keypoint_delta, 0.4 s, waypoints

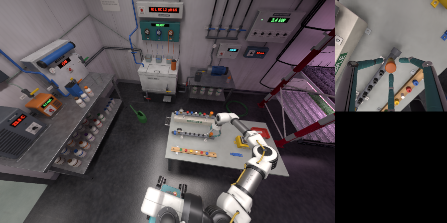R 425 1021 488, 0 100 0, -4 0 -100, 55, tips 0 -34 200, 30 17 199, -29 17 200. Base. Camera 1120, 0 80 60, 100 0 0

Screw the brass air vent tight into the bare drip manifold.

R500502500499500485499500515t500509500i494497500m507496500 B500500500
